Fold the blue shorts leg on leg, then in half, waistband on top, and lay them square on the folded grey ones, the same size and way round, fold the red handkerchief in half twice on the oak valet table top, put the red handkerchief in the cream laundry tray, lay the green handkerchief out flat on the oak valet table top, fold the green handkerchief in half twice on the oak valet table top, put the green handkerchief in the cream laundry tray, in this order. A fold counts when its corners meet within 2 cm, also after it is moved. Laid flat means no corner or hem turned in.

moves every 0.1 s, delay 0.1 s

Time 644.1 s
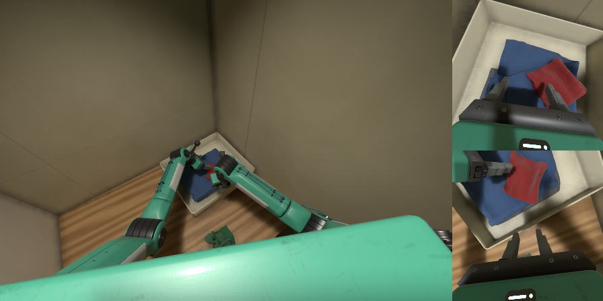C551 R497687344491599513595505531036e575646283 L471705390544581538565500424080e441639279 E491552

L489499513504497497500
L487500516504497496500
L486500518504496496500
L485499518505496496500
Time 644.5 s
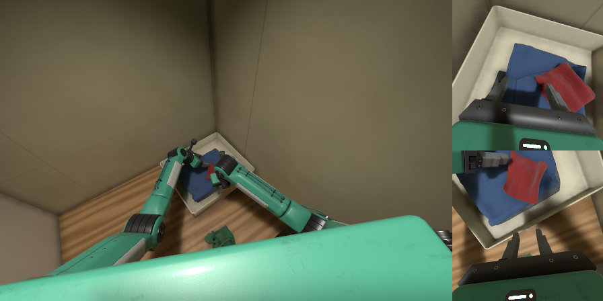C551 R497687344491599513595505531036e575646283 L466705396547577544569500427080e439636283 E491552

L487499516505496496500
L488499514504497496500
L491498511503498497500
L493499508503498498500
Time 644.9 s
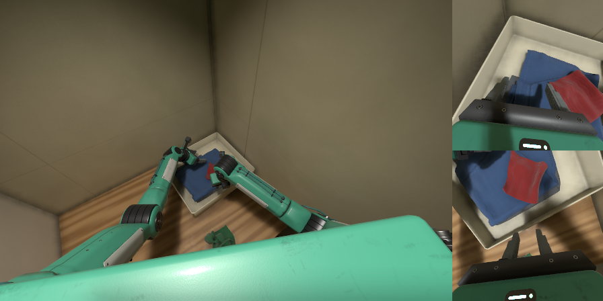C551 R497687344491599513595505531036e575646282 L462705403548572550572500430080e438632288 E491552

L497499504
hold
hold
L500498498
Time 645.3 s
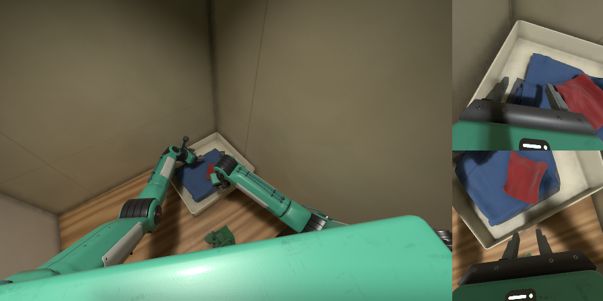C551 R497687344491599513595505531036e575646282 L460705405549570553573501432080e437630290 E491552

hold
hold
L499498498
hold
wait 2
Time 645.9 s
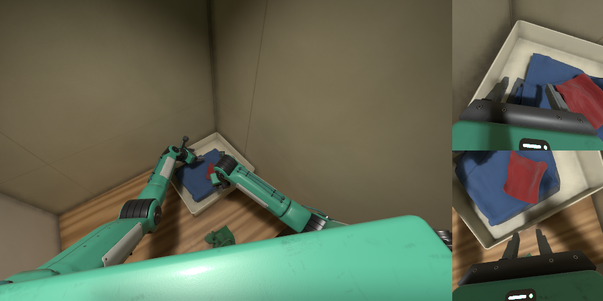C551 R497687344491599513595505531036e575646282 L459705405549570553573501432080e437630290 E491552

hold
R501501497500497500500
R501503494500493499500e501500499
R501505490500489498500e500502495 L500498498
R501507486500485497500e500503492
R503509483500480497500e501504489
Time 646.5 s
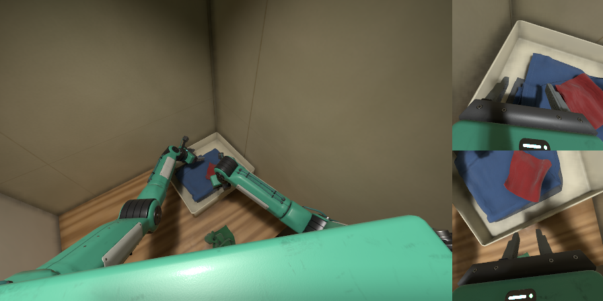C551 R497688341491599512591503542036e576646280 L459705405549570553573501432080e437630290 E491552

R503511481500476497500e502504487
R503513478500472496500e502505485
R504514475500469496500e502505483
R504514473500467496500e503505481
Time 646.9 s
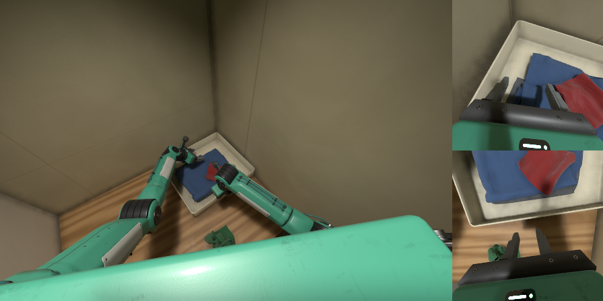C551 R498693333492599509570499572036e577648273 L459705405549570553573501432080e437630290 E491552

R504514471500465497500e503505481
R504514470499464497500e503505480
R505513470499464497500e503504480
R505512470499464497500e503503480
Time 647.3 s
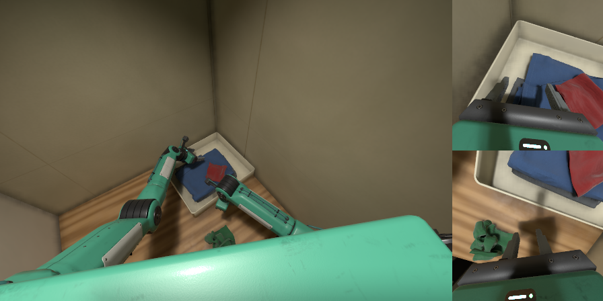C551 R500700322493600504526497597036e579650265 L459705405549570553573501432080e437630290 E491552

R504512472499466498500e503503481
R504511473499468499500e502503482
R504509474499470499500e502502483
R503507477499473499500e502501485
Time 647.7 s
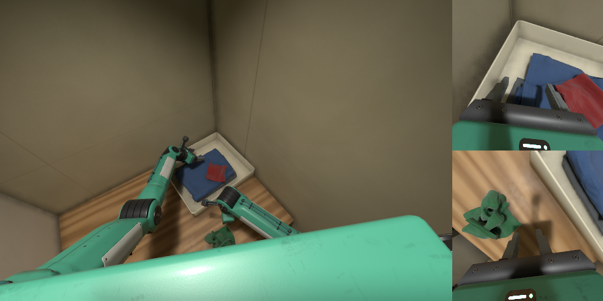C551 R502704312495600501483499599036e580651258 L459705405549570553573501432080e437630290 E491552

R503506480499476500500e501501487
R502505483500481500500e501501489
R502503487500486500500e501500492
R501501491500490500500e500500496
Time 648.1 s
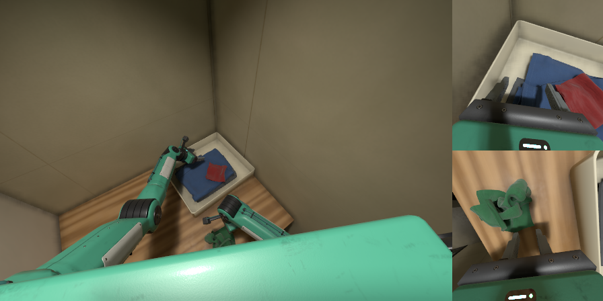C551 R503707303496600498448499585036e582652251 L459705405549570553573501432080e437630290 E491552

R501501495500495500500e499500499
hold
hold
R500499499500500500500
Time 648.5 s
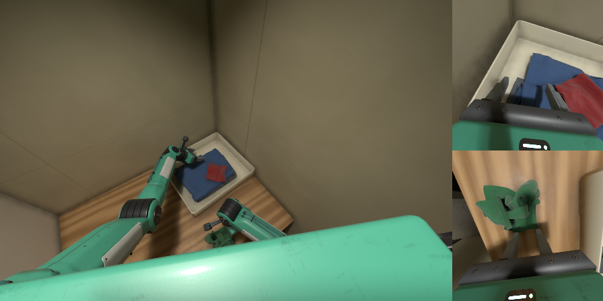C551 R503708301496600497442500582036e582652250 L459705405549570553573501432080e437630290 E491552

hold
R500500499500500500503 L499497496499499500496
R500502500 L496492489497498501500
R500505500500500499500 L493487480496497503496
R500508500 L490482472494496504500
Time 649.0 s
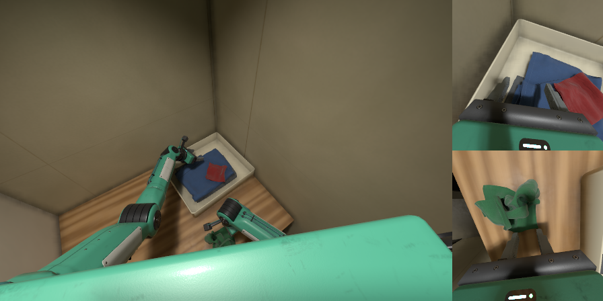C551 R503709301496600497442500582039e582652251 L458702401546572551575500434072e436635284 E491552

R500509499501500499500 L489480466493494505496
R500509500 L488479464492493505500
R501510500501500499500 L488481461491493505496e501517468
R501510500 L487483460491493505500
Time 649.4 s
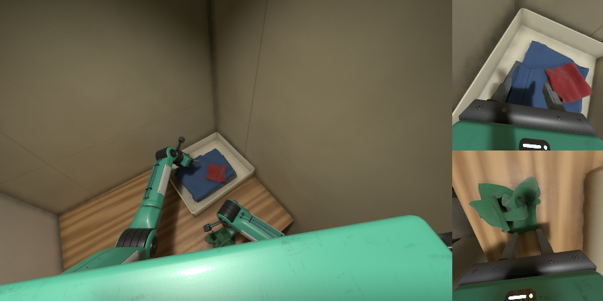C551 R503713302497600498442500582039e581652251 L454695389537580547580499440064e435643272 E491552

R500509500 L487486459491493505496
R500508499 L488488458491494505500
R500508499 L488489456491494505496
R500507499 L488490456491494505500
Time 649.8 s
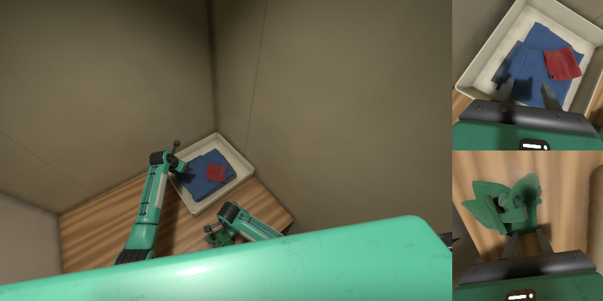C551 R503717302498600498442500582039e581652251 L448689370525589539586498449056e434649256 E491552

R500507500 L489491455491494505496
R501507499 L489492456491494505500e502506475
R500506499 L490494457492494505496
R500505499 L492496461492495505500
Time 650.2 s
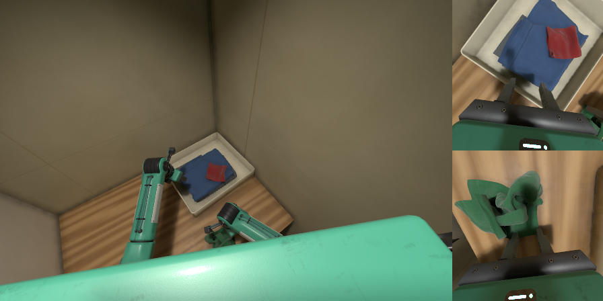C551 R503720302498600498442500582039e580652252 L443685352515594530591499458048e435652244 E491552

R500504500 L493498466493496504496
L494498475495497503500
R500501499 L496499482497498502496
L499499491
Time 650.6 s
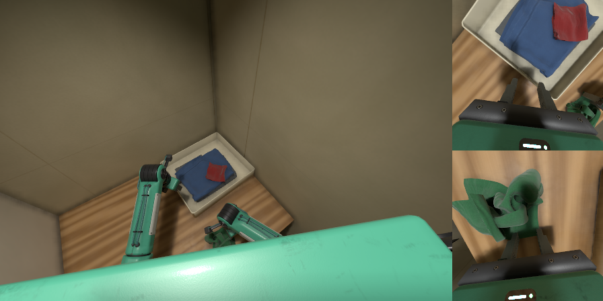C551 R503722302498600498442500582039e580652252 L441685341510597524593500462040e434653238 E491552

L500500496499500500500
hold
hold
hold
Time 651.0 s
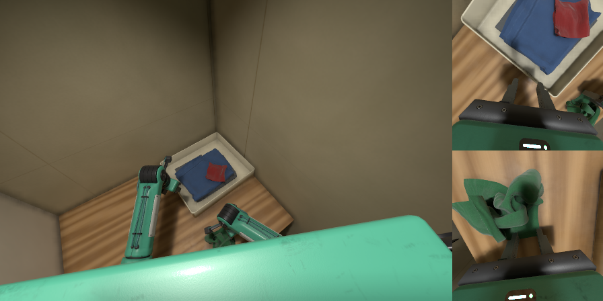C551 R503722302498600498442500582039e580652252 L441685340510597523593500462040e434653237 E491552

hold
L501500500
hold
hold
hold
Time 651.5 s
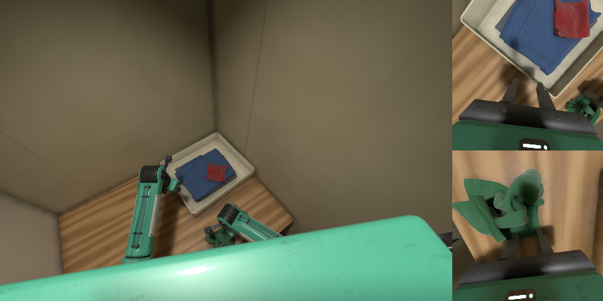C551 R503722302498600498442500582039e580652252 L441685340510597523593500462040e434653237 E491552

R500500500
R500502499
R500504499
R501505499
R501504500501500500497
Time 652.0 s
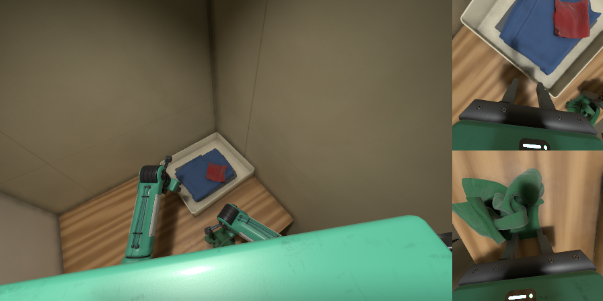C551 R503723302498600498442500582039e580652252 L441685340510597523593500462040e434653237 E491552

R500503499
R500499499500500500500
hold
hold
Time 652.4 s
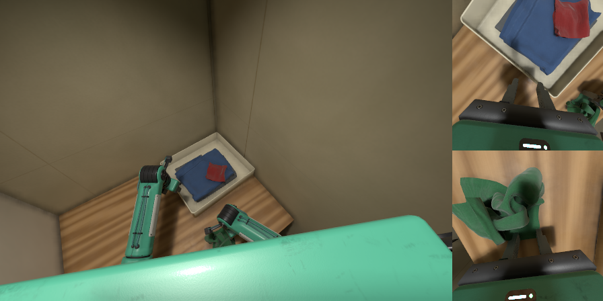C551 R503723302498600499442500582036e580652252 L441685340510597523593500462040e434653237 E491552

hold
R501500499500500500503
hold
R501500499500500500497
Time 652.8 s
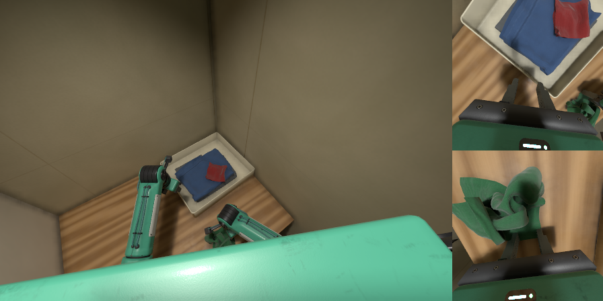C551 R503724302498600498442500582039e580652252 L441685340510597523593500462040e434653237 E491552

hold
R500501499
hold
R500502499
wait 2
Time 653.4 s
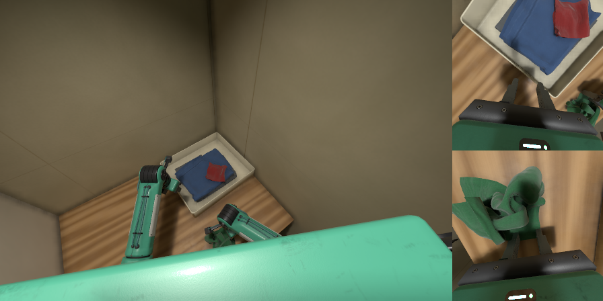C551 R503724302498600498442500582036e580652252 L441685340510597523593500462040e434653237 E491552

R500501499
R500501499500500500496
hold
R500502499500500500496
hold
R500502499500500500496
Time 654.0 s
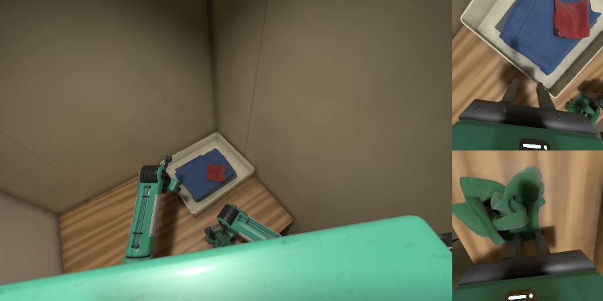C551 R503724302498600499442500582031e580652252 L441685340510597523593500462040e434653238 E491552

R500501499
R501501499500500500497
R501502499
R500502499500500500496
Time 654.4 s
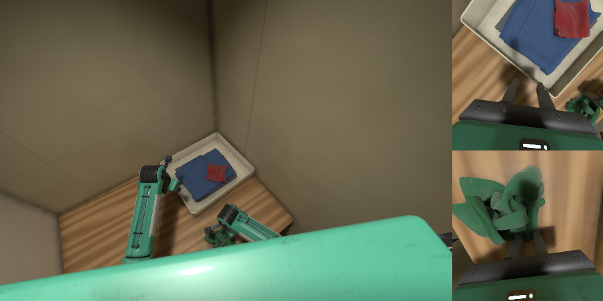C551 R503724302498600499442500582025e580652252 L441685340510597523593500462040e434653237 E491552

hold
R501502499500500500497
hold
R501501498500500500496
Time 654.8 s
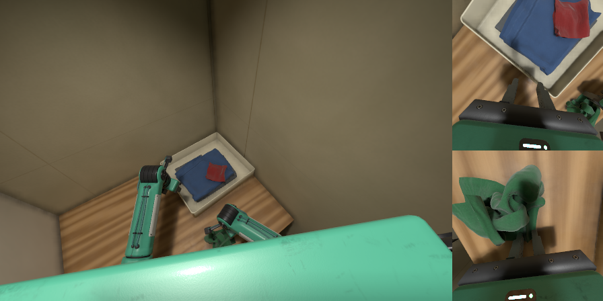C551 R503724302499600499442500582018e579652252 L441685340510597523593500462040e434653237 E491552

hold
R500502499500500500497
hold
R500502499500500500497
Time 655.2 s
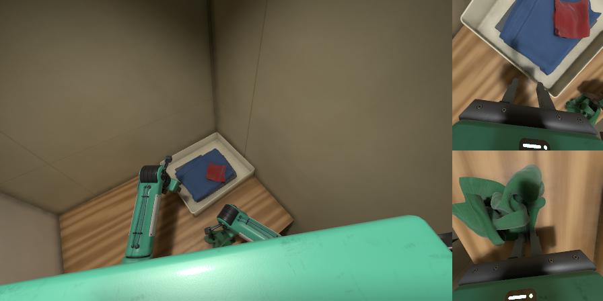C551 R503724302499600499442500582011e579652252 L441685340510597523593500462040e434653237 E491552

hold
R500502499500500500497
hold
R500501499
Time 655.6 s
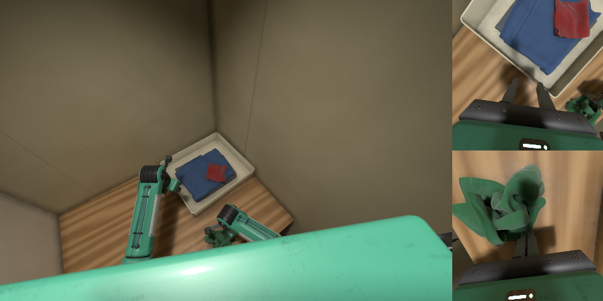C551 R503724302499600499442500582002e579652252 L441685340510597523593500462040e434653238 E491552

hold
R500502499500499501497
hold
hold
R500502499500500500506
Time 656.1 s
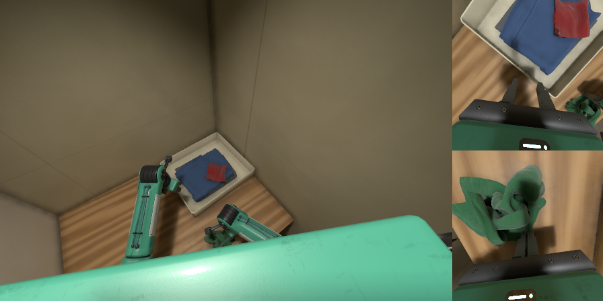C551 R503724302498600499442500581002e580652252 L441685340510597523593500462040e434653238 E491552

hold
hold
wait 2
R499494498500500501500 L499499496501501499540
R497485498500499503500 L498499493502503499500
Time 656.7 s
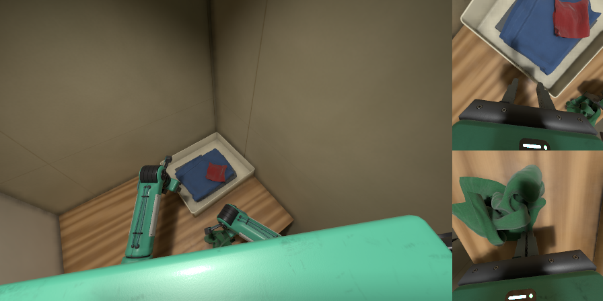C551 R503723302498600499442500581002e580652252 L441685340510597523592499462041e434653237 E491552

R495475498501497504500 L498498490503505498500
R494469498502497504500 L497498488503506498500
R493465498502497505500 L496499487503506498500
R492464498501496506500 L497499487504506497500
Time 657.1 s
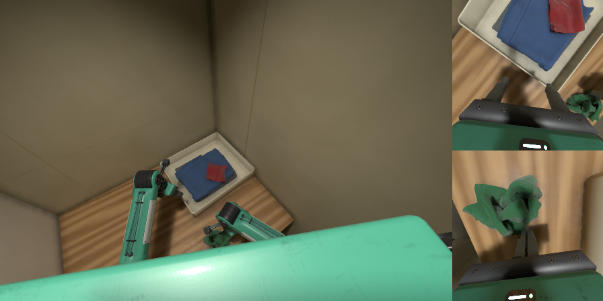C551 R501711302492600501439494579002e583652252 L439685336515595526589499455080e431653231 E491552

R491464499501495506500 L497499486504507497500
R491464500502495507500e504499502 L497498485504507497500
R491464500502495508500e503499502 L497498485504507497500
R490464501502494508500e503499504 L497498486504507497500
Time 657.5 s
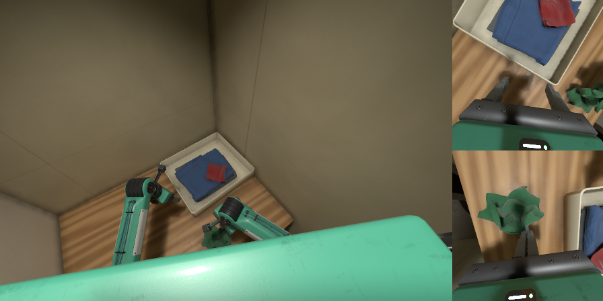C551 R497696302482598502434486574002e585651252 L438684330522593530584498446080e427653223 E491552

R490464502502494508500 L497499486504507497500
R490464502502495508500 L497499486504507497500
R489463502503495508500 L497499485504507497500
R488463502503494508500 L498498485504507497500
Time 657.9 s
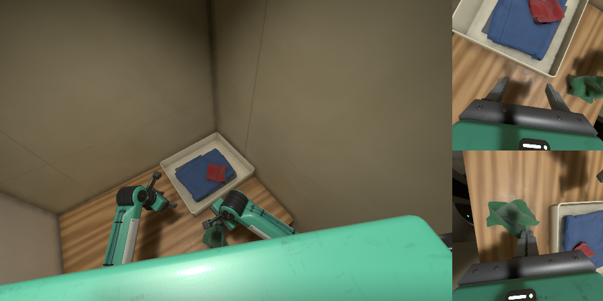C551 R493681303470595504431476568002e586651256 L437684324529590532578498437080e423652215 E491552

R489464503502494507500e495500510 L497498485504507497500
R489465503502495507500 L498498485504508497500
R488464504502495508500 L497498486504508497500
R488464504502495508500 L498499485504507497500
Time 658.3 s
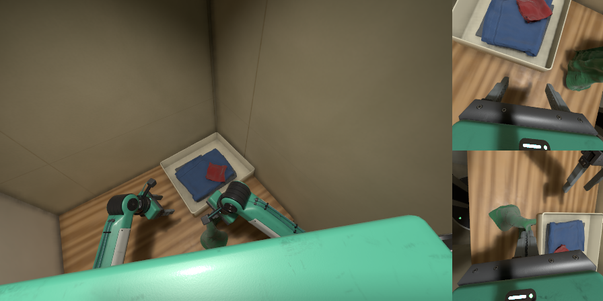C551 R488666305460592504429466562002e584650260 L436684319536587534570498429080e418650208 E491552

R488464505502494508500 L498498485504507497500e494496485
R488465505502494508500 L499498485504507497500
R489468505502495507500e488500513 L498498487503506497500
R490472504502496506500 L498498488503505498500
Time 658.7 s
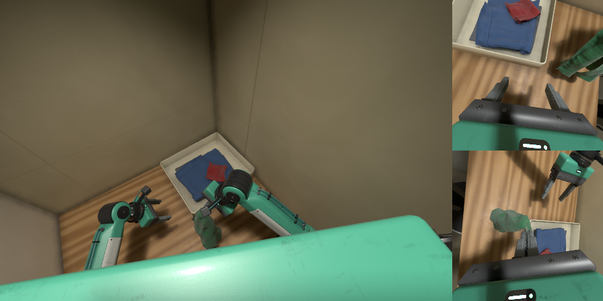C551 R483651307450587503428457555002e580650267 L435683313543583535563499423080e415648202 E491552

R492478503502497505500 L499499490503504498500
R495484502501498504500 L500499492502503499500
R498491501 L500499496501502499500
R500496500
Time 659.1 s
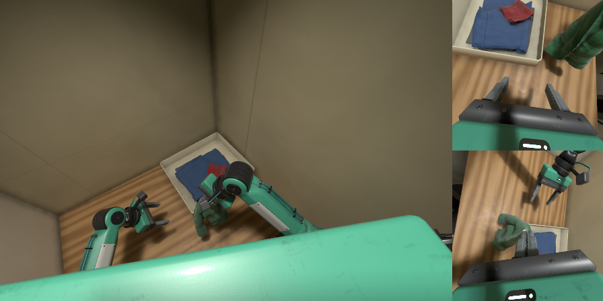C551 R480645309445584503429452552002e578650270 L434683310547581535560500420080e413646198 E491552

hold
hold
hold
hold
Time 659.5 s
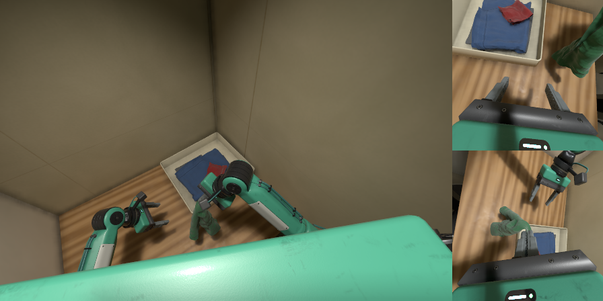C551 R480644309445584503429452552002e577650270 L434683310547581535559500420080e413646198 E491552

R501500499
hold
hold
R501500499
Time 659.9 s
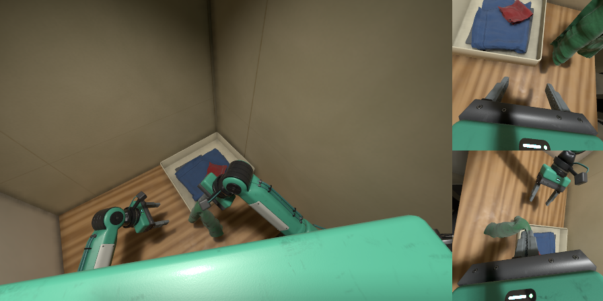C551 R480645309445584503429452552002e577650270 L434683310547581535559500420080e413646198 E491552

hold
hold
hold
hold
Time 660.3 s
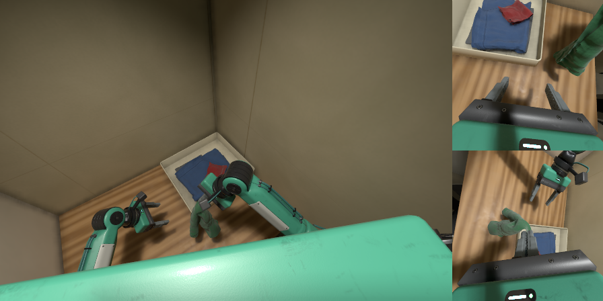C551 R480645309445584503429452552002e578650270 L434683310547581535559500420080e413646198 E491552

hold
hold
hold
hold
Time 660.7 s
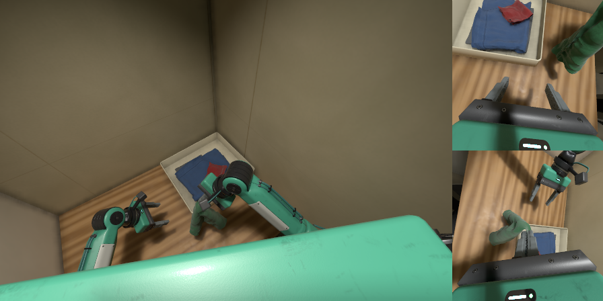C551 R480645309445584503429452552002e578650270 L434683310547581535559500420080e413646198 E491552

hold
hold
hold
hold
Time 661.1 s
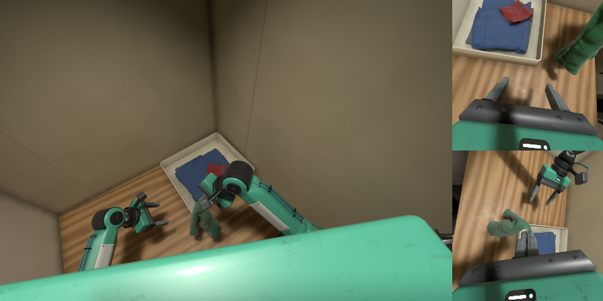C551 R480645309445584503429452552002e578650270 L434683310547581535559500420080e413646198 E491552

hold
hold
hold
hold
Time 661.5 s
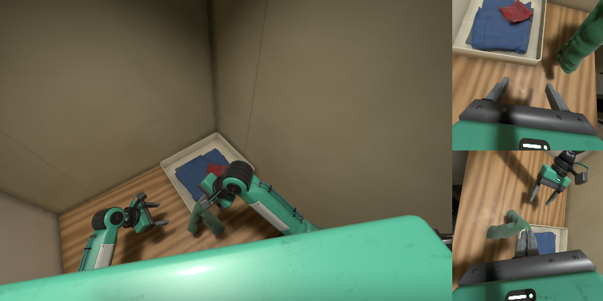C551 R480645309445584503429452552002e578650270 L434683310547581535559500420080e413646198 E491552

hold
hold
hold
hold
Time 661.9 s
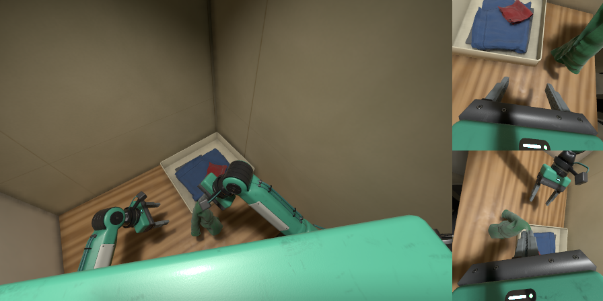C551 R480645309445584503429452552002e578650270 L434683310547581535559500420080e413646198 E491552

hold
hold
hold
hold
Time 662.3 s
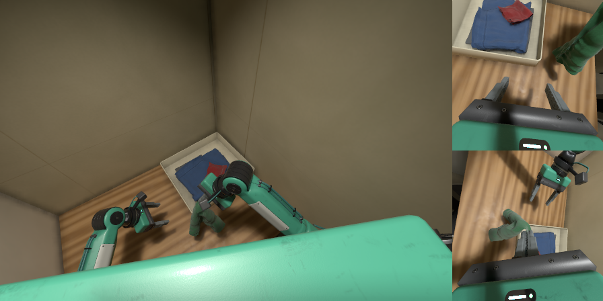C551 R480645309445584503429452552002e578650270 L434683310547581535559500420080e413646198 E491552

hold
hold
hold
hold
